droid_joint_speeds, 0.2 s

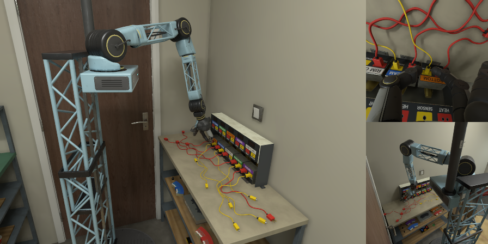R joints -46 75 -16 105 -18 -21 -51, 622 325 97, 35 14 -93, -40 91 -2, 22, tips 0 -23 176, 30 125 157, 0 22 178, -30 125 157. Torso joints 953. Base. Camera 285 -1076 737, 11 94 -34, 99 -11 2

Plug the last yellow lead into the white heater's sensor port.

[0.22, -0.07, -0.02, 0.28, -0.72, -0.48, -0.43, 0.86, 0.000, 0.000, 0.000, 0.000, 0.000, 0.000, 0.000, 0.000, 0.000, 0.000, 0.000, 0.000, 0.000, 0.000, 0.000, 0.00]
